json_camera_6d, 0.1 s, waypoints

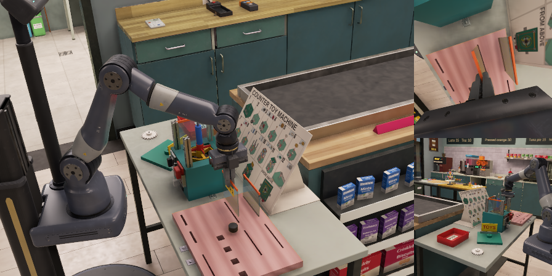R 72 138 1524, 7 86 50, 93 -24 27, 3. Base. Camera 1805, -7 -87 -50
{"arm": {"position": [0.072, 0.138, 1.524], "rotation": [-0.354, -0.444, 0.823, 0.932, -0.237, 0.273], "gripper": 0.003}, "base": [0.000, 0.000, 0.000]}

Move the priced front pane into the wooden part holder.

{"arm": {"position": [0.072, 0.142, 1.527], "rotation": [-0.343, -0.448, 0.826, 0.937, -0.230, 0.264], "gripper": 0.000}, "base": [0.000, 0.000, 0.001]}
